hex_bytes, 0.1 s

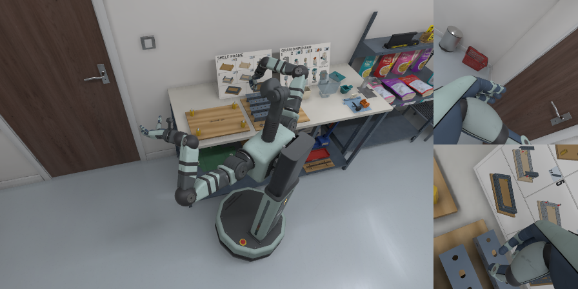R 302 1138 1443, 18 93 -32, -54 37 76, 9, tips 12 24 105, 13 54 105, 6 36 62, -8 34 56. L -274 899 866, -39 5 92, 86 -34 39, 81, tips 13 10 103, 18 -89 104, 3 -89 105, -11 -90 102. Base. Camera 2081, 3 77 64, 100 -4 0

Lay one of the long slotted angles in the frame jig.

6CA8097F58B28598B7E24800800800800800800800800800800800800800800800800800800000800800800800800800800800800800800800800800800
